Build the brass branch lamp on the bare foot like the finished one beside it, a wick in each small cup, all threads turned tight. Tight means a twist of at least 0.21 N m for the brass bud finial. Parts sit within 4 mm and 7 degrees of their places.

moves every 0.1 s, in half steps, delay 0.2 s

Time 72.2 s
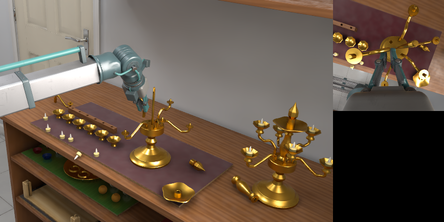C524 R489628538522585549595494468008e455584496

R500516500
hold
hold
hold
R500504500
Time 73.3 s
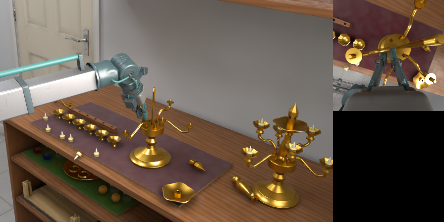C524 R488634538524585548595491469008e455589496

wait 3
R499498498
hold
hold
R499508498
R499518498499500498500
R499522498
R499518498
R499510498
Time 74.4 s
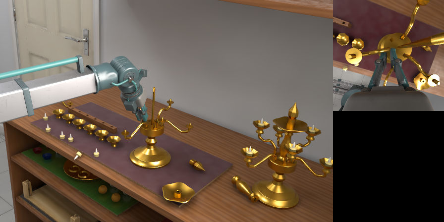C524 R488637538524585548594490469008e454591496

R499506498500500500500
hold
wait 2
R500500500500500500510
R500500500500500500507
hold
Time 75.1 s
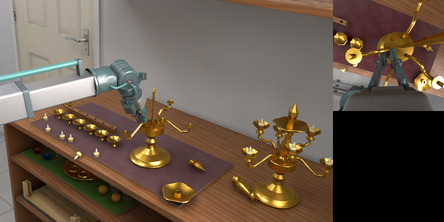C524 R488638537525584548594490468008e454593496

hold
hold
hold
hold
R495488493
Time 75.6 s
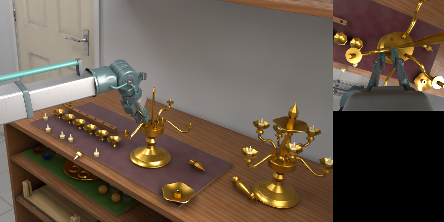C524 R488638537525584548594490468015e454593496

R492474486
R491466480
R488462479
R480450478500500503500
R469436480501504504519
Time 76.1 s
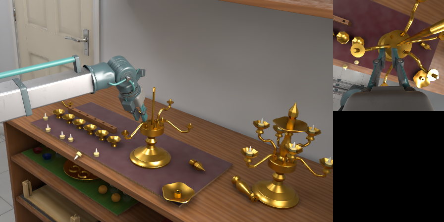C524 R487633534525584548594490468015e452588493

R447426498500510510500
R424426524500518514500
R406440558499528523500
R396458582499538530500
R395478598500544534500
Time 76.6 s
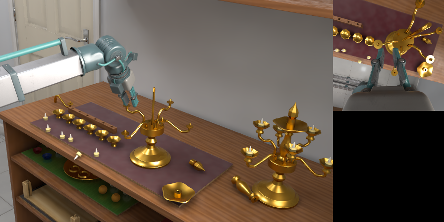C524 R471617538521587545590500456034e442574496

R396492607500546534500
R400504611498546533500
R401512613497546534500
R403520616496546532500
R405526615496546532500
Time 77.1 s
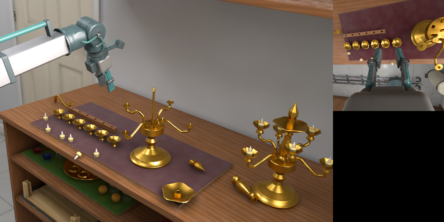C524 R451616560514592538569519430034e427570521

R408532616495546531500
R409536615493548529500
R410540616491548529500
R412542615491548529500
R414546614491548529500
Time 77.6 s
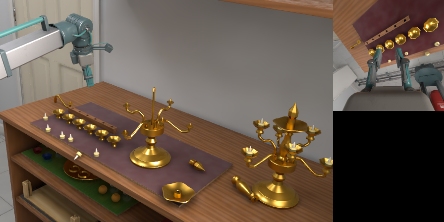C524 R430623586504595530534527410034e414574549

R414548614489550527500
R416550614488550525500
R416554614487550524500
R420558612487550524500
R419560611486550522500
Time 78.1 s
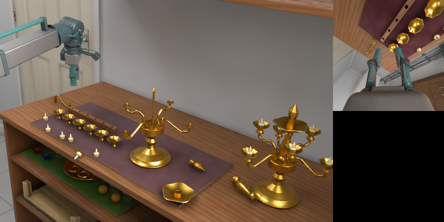C524 R411635612495598521492521403034e403582578

R420564609485550520500
R420568609485548520500
R422572608485542518500
R429572601488536514500
R441566583492524510500
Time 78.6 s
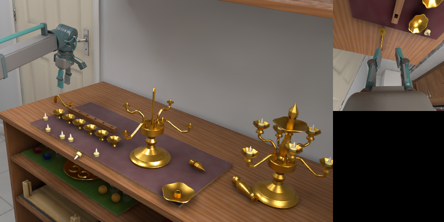C524 R391651640485598513452504413034e392595606

R458556561496512505500
R477534533
R490516514500502500500
hold
hold
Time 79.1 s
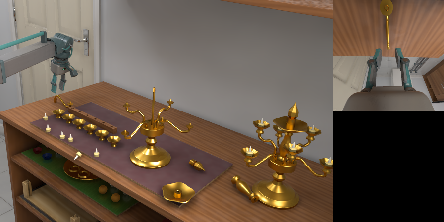C524 R384660650483598511444500417034e386605620

hold
R503526500
R504550499
R504556499
R503542500
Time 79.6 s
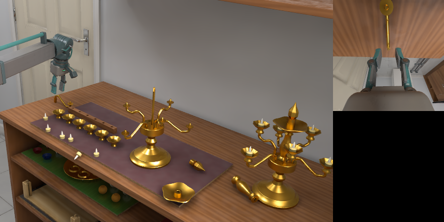C524 R384664650483598511444500417034e386608620

R500520500
hold
hold
R500500500500500500466
hold
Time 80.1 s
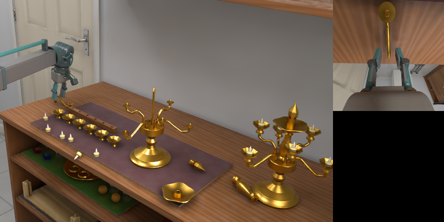C524 R384669650483598512444500417034e386613620

hold
hold
hold
hold
hold
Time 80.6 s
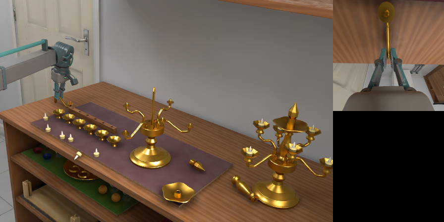C524 R384669650483598512444500417008e386613620

hold
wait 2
R507476493
R519450482502494499500
R548428457502480496500
R574424431503462493500
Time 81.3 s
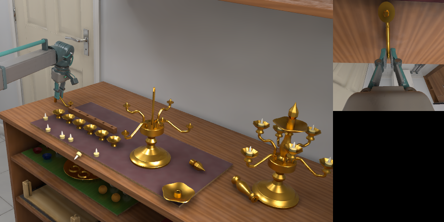C524 R385666649483598512445500417007e387610619

R597430412503442490500
R606436404504428488500
R613444399504420485500
R614448398504416485500
R614450398504416488500
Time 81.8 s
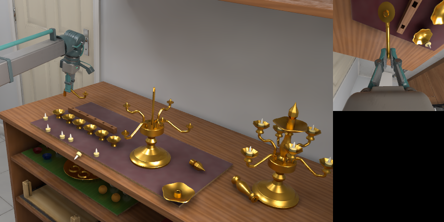C524 R406651631486599508486506401007e404596603

R613450397502416489500
R614450398500416490500
R613452397500416490500
R614454398499416491500
R614454398499416491500
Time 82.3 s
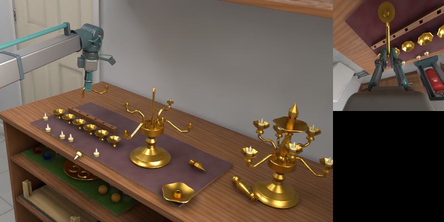C524 R432639607491600503550507413007e424585584

R614452398497414492500
R613454397497414492500
R613452397495414493500
R612452398494416495500
R614452398492416496500
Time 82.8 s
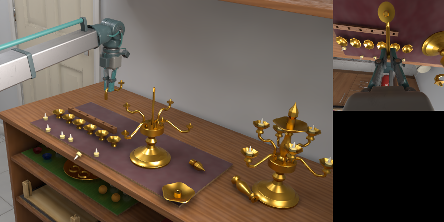C524 R460628582498600497595501468007e444576566

R614452398493416497500
R614452398493422497500
R611454400494432499500
R594464415494452499500
R575474433496472501500
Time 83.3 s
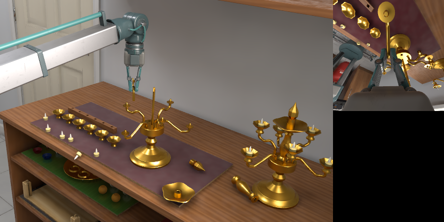C524 R483618561502600492597500523007e464566548

R545486459497488500500
hold
hold
hold
hold
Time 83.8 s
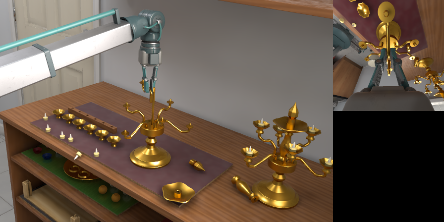C524 R493615552503599490594500535007e473563541

hold
hold
R500502500
hold
R500500500
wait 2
R499526498503500500500
R500554497505500504500
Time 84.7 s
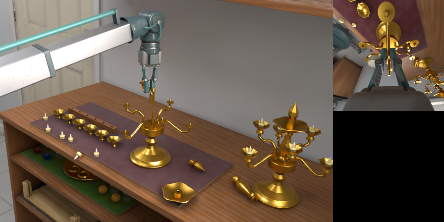C524 R493615552503599490594500535007e473564541

R500576497
R502578499
R499564498
R499546498
R500534500
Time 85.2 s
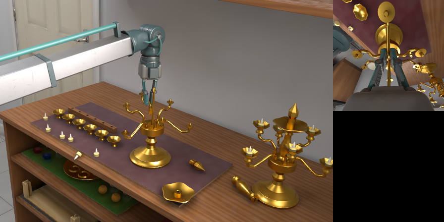C524 R493630551502600492594501535007e474576539

R500530500
R500528500
R500528500
R500518500
hold
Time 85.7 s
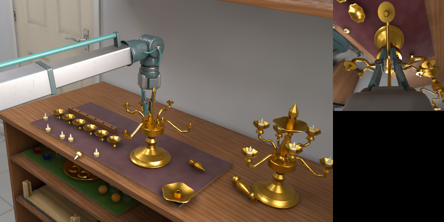C524 R493637551502600493594501535007e473583539

hold
R500500500
hold
R500500500500500500520
hold
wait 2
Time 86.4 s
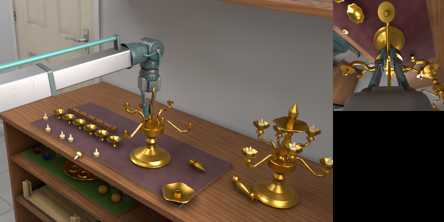C524 R493638551502600493594501535012e473584539

hold
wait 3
R501474502
R503446505
R515418519
R529408528
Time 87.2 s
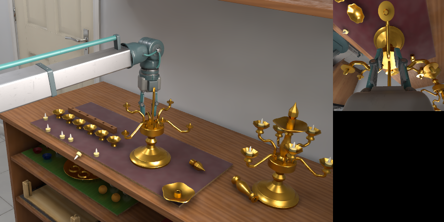C524 R493635551502600493594501535028e474580539

R549414522
R566428503
R577448471
R580470447
R567502439
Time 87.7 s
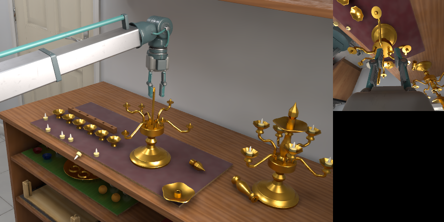C524 R504616554502600493594501535028e485564542

R547528445
R526544464
R513544481
R505530494
hold
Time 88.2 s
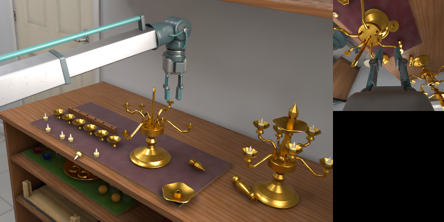C524 R514620543502600493594501535028e494569533

hold
hold
B500499500
R500500500 B500492500
B500478500
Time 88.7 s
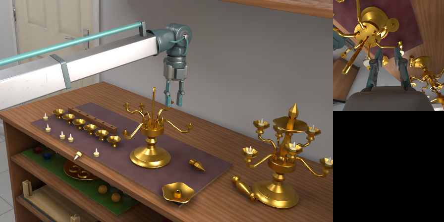C524 R515623543502600493594501535028e494570532

B500463500
B501452499
B501445499
B500442500
B500444500
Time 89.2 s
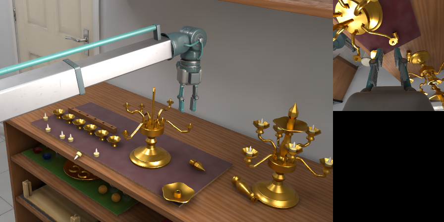C524 R534623528502600492594501534028e510570519

B501451500
B501462500
B500476500
R496498501 B500491499
hold
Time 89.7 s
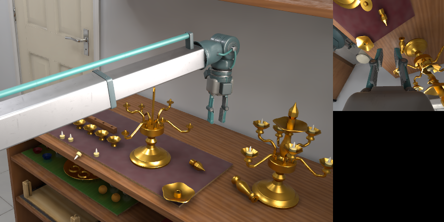C524 R551623514502600493594501534028e529570505

hold
hold
hold
hold
hold
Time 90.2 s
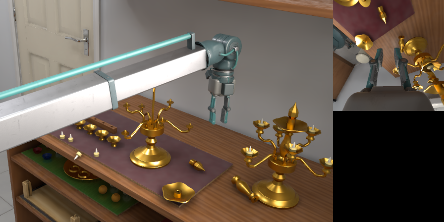C524 R550623515502600493594501534028e529570504

hold
R498480494499516498500
R494464485498534494519
R492474471496560488500
R493504461496582483500
R499540460497604478500
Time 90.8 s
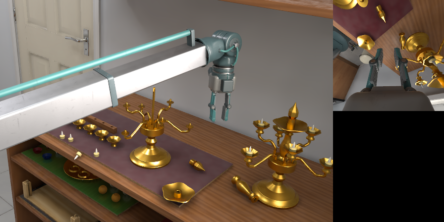C524 R549618512504600491599498517028e528567503

R506558464499618474500
R513568469503624469500
R520570476503626466500
R525574480506628464500
R530572487510626462500
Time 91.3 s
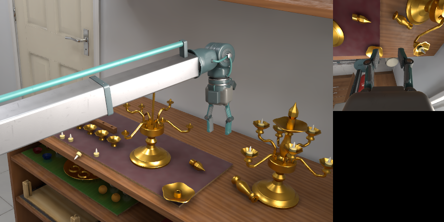C524 R551631505513598483573479435047e524578499

R534570489513626459500
R537568494515624458500
R539568497518624456500
R542566500518622453500
R543564502522620451500
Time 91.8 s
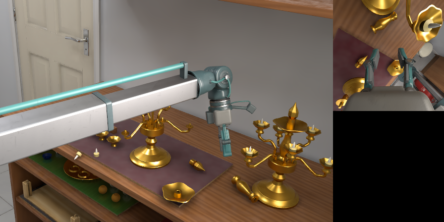C524 R559648502524594474470481407047e526595502

R547562504523616450500
R549560507522596455500
R548554510518572466500
R535536508511542480500
hold
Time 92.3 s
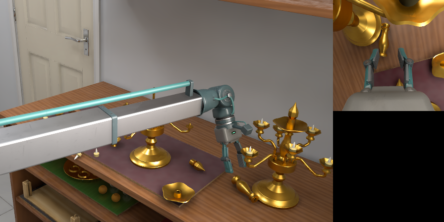C524 R569660503531589467414511450047e531609507

hold
hold
hold
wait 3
R498500501
hold
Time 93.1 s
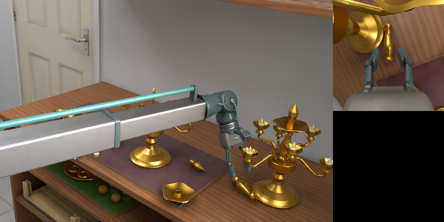C524 R571662504532589466411515457047e533612508

hold
hold
R507518495499498498500
R514536492
R518550487
R517552486
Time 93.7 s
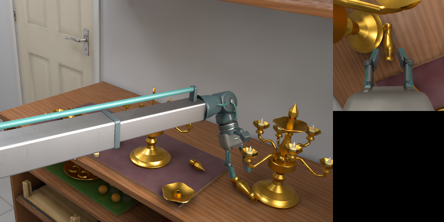C524 R572666503532588466411516456047e533614508

R511542488
R507528493
R505514497
hold
hold
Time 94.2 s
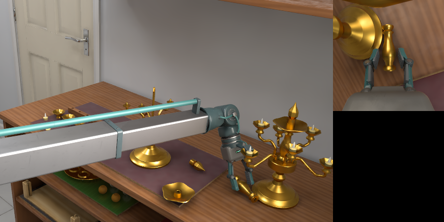C524 R574673501532588466411516456047e536622506

R500500500500500500460
R500500500500500500460
R500500500500500500460
R500500500500500500460
R500500500500500500464
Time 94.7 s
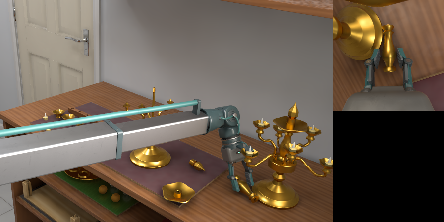C524 R575674501532588466411516456035e536622506

hold
hold
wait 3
R493492500
R484484499
R473476499
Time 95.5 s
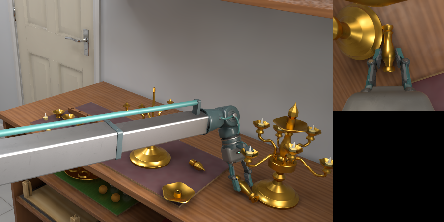C524 R574674501532588466411516456035e536622505

R462474498
R451476486
R441476471
R435480453
R435488443
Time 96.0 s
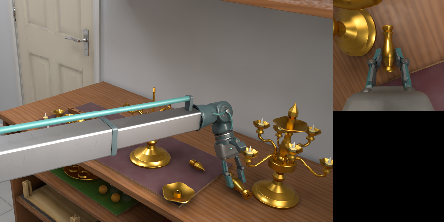C524 R564669498532588466411516456034e527618503

R448500436
R464512438
R479520449
R489526464
R496522481
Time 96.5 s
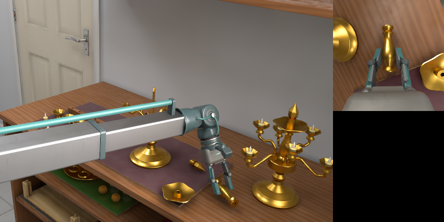C524 R555670486532588466411516456033e516618490

R500516490
R500508497
R500502500
hold
hold
R500504500500500500513
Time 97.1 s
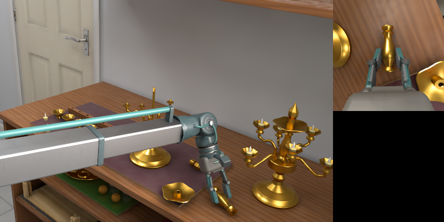C524 R554673483532588466411516456033e516621488

hold
hold
hold
hold
hold
hold
